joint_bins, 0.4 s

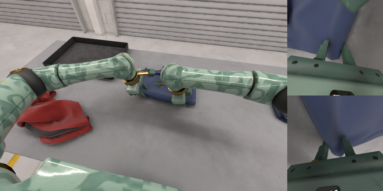R joints 90 17 -98 99 106 -127 39, 503 -109 821, 23 -38 -90, 97 2 24, 37. L joints 75 37 -77 108 87 -81 -1, 515 81 821, 23 -34 -91, -97 1 -25, 36. Torso joints 246. Base. Head 12 54. Camera 175 15 1270, 57 12 -81, 20 -98 0

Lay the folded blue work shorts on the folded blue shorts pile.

128 129 125 135 112 129 138 60 123 130 128 136 103 134 133 58 128 128 128 128 128 128
